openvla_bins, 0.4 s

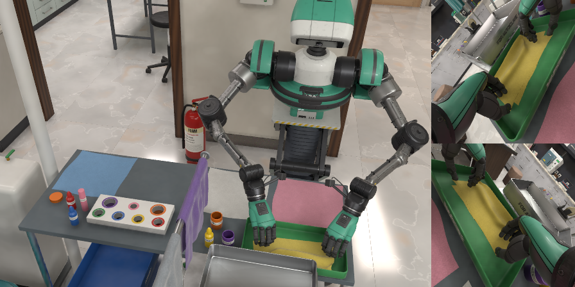R 165 309 1428, 1 82 58, 32 55 -77, 25, tips 15 27 124, 21 67 125, 4 67 125, -12 67 121, -28 69 109. L 372 335 1397, -3 81 58, 66 -42 62, 24, tips 15 -27 124, 21 -66 126, 4 -67 125, -12 -67 122, -28 -69 110. Base. Camera 1115, 1 -81 -59

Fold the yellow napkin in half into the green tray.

128 131 130 128 128 128 64 128 128 128 128 128 128 128 128 128 128 128 128 128 128 128 126 131 130 128 128 128 65 128 128 128 128 128 128 128 128 128 128 128 128 128 128 128 128 128 128
